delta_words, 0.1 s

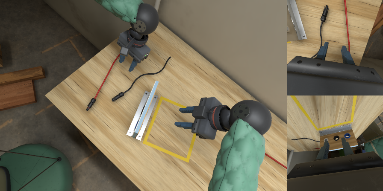R 199 566 137, -49 85 19, -37 0 -93, 40. L 18 639 363, -20 96 -20, -73 -1 69, 42. Camera 717, 12 93 34, 99 -13 0

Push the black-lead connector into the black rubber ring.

R up 1 near 1 L right 2 down 3 near 50 tipnear 1 cw 5 tipleft 2
